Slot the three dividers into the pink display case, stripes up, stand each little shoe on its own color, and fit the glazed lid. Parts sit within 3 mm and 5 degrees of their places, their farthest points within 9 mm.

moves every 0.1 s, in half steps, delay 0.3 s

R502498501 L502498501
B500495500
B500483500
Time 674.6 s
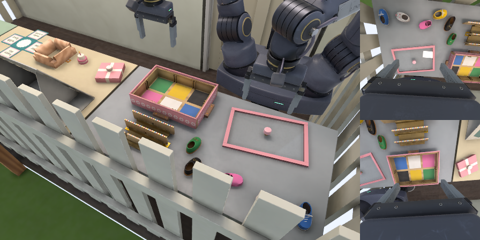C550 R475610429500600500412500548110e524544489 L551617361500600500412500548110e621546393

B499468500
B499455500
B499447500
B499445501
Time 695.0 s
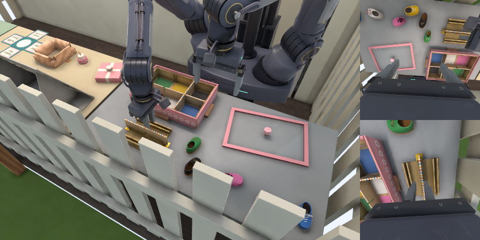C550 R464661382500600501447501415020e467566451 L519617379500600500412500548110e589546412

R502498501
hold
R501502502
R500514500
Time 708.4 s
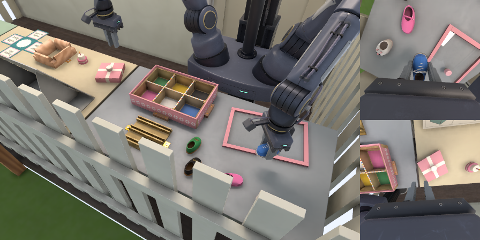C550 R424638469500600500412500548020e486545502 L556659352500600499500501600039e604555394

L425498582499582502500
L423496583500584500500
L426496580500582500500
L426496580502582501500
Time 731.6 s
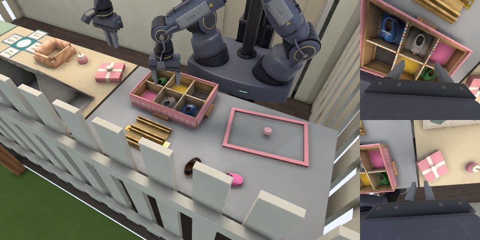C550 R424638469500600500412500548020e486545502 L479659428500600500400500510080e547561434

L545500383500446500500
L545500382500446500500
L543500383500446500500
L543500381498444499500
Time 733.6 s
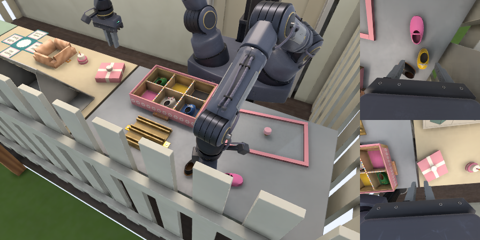C550 R424638469500600500412500548020e486545502 L511668335500600500482500402080e553577394

L492538506
L498550501
L502548501
L504532501
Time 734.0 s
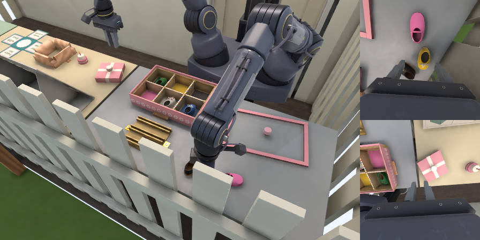C550 R424638469500600500412500548020e486545502 L509671336500600500482500402080e551578394

L504514501
hold
hold
L502498501500498500460
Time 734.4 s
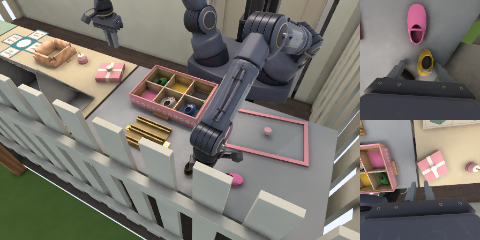C550 R424638469500600500412500548020e486545502 L509680336500600500482500402080e549582392

L502498501500498500460
L502498501500500500460
hold
L504500501499500502470
hold
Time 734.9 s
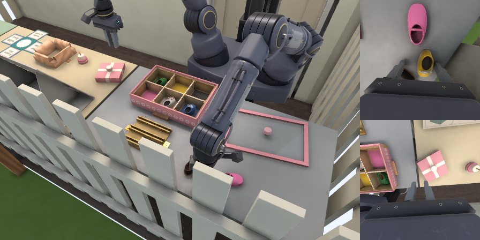C550 R424638469500600500412500548020e486545502 L509680336500600500483500401080e549583392

L502498501
hold
L502498501500500500496
hold
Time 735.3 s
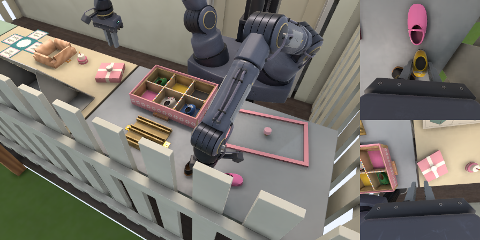C550 R424638469500600500412500548020e486545502 L509680336500600500483500401040e549582392

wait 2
L502482501
L501462502
L503436505500502500500
L501420513501508498500
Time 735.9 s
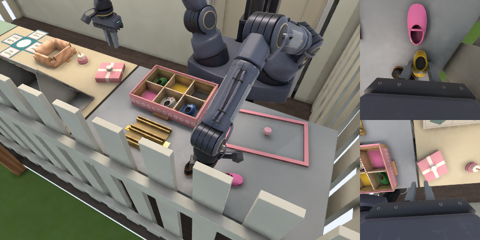C550 R424638469500600500412500548020e486545502 L509680336500600500483500401039e549582392

L495424542500522500500
L489446576500538500500
L483468605500554500500
L482486619502562499500
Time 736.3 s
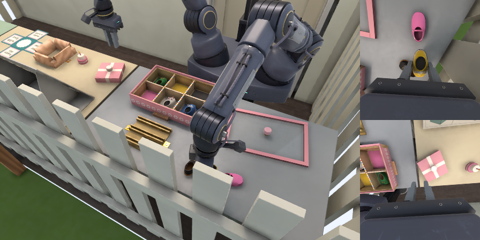C550 R424638469500600500412500548020e486545502 L509665338500600500479500402039e552576395

L479494629502566501500
L480496627500566500500e518462544
L479496629500566500500
L479496629500566500500
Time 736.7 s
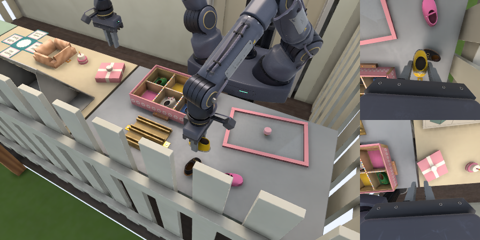C550 R424638469500600500412500548020e486545502 L505660361500600500441500419039e555564406

L480496627502566501500
L479496629502568501500
L480496625500566500500
L479496629500566500500
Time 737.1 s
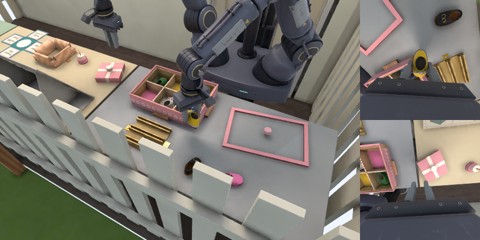C550 R424638469500600500412500548020e486545502 L501659385500600500413500451039e559557416

L479496629500566500500
L481498623500564500500
L483504613502558501500
L485508599502550501500
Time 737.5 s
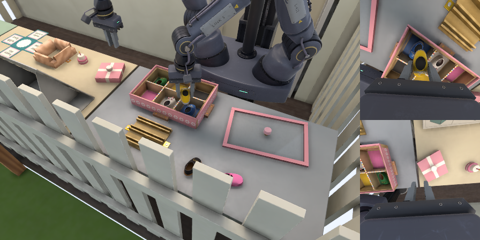C550 R424638469500600500412500548020e486545501 L496659413500600500400500500039e559554425

L490514563500534500500
L495520534500518500500
hold
L501502502
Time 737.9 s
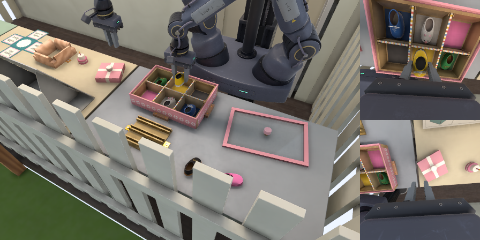C550 R424638469500600500412500548020e486545501 L492660439500600500411500546039e556555433

L504498501500500500500
hold
L502502501
L502516499
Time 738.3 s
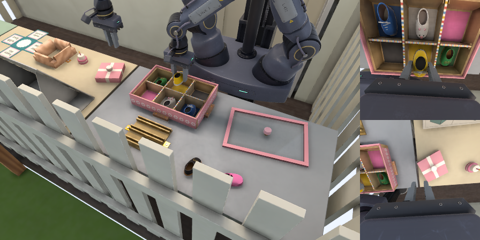C550 R424638469500600500412500548020e486545501 L491662442500600500413500550039e553556434

L502534499
L502554501
L502566501
L502556501
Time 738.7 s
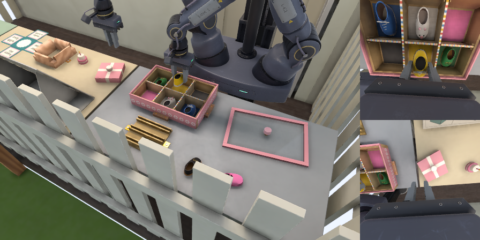C550 R424638469500600500412500548020e486545501 L491664442500600500413500550039e553557434

L502534501499502502511
L504514501
L504504501500500500500
hold
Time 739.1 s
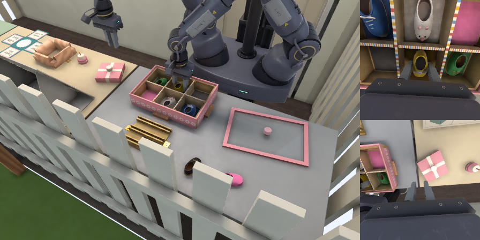C550 R423638469500600500412500548020e486545502 L491677442500600500414500550039e546562435

hold
hold
L501482502
L501462502
L502436501
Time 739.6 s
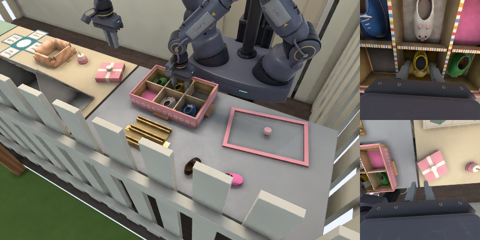C550 R424638469500600500412500548020e486545502 L492678442500600500414500551050e545563435

L503422497500502500506
L512428476500508500500
L523450450500516500500
L536472418500526500500
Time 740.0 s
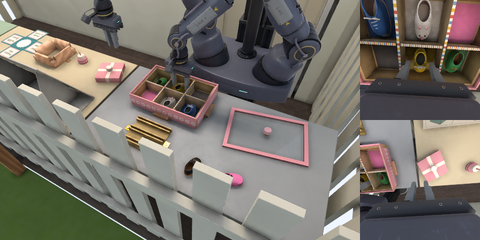C550 R424638469500600500412500548020e486545502 L492673442500600500414500550050e549559434

L544486394500534500500
L549496384500536500500
L551500381500538500500
L549500384500538500500
